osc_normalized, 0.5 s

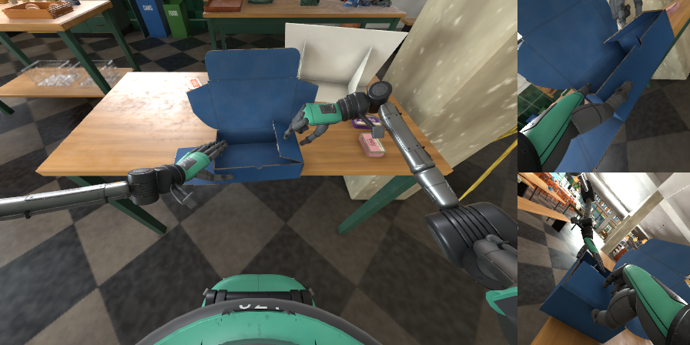R 528 -113 896, 5 46 -88, -8 88 46, 29, tips 15 17 125, 15 79 126, 6 43 74, -10 40 66, -22 39 59. L 467 153 798, 29 -15 -95, -83 45 -32, 77, tips 98 -61 76, 22 -149 90, 5 -158 97, -23 -144 98, -40 -121 88. Base. Head 0 46. Camera 141 -1 1263, 58 0 -81, 0 -100 0

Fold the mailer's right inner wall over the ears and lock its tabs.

[0.007, 0.039, -0.140, -0.636, -0.029, -0.049, 0.40, 0.000, 0.000, 0.000, 0.003, -0.009, -0.003, 0.000, 0.000, 0.000, 0.000, 0.000, 0.000, 0.000, 0.000, 0.000, 0.000, 0.000, 0.000, 0.000, 0.000, 0.000, -0.28, 0.000, 0.000, 0.000, 0.000, 0.000, 0.000, 0.000, 0.000, 0.000, 0.000, 0.000, 0.000, 0.000, 0.000, 0.000, 0.000, 0.000, 0.000, 0.000, 0.000]
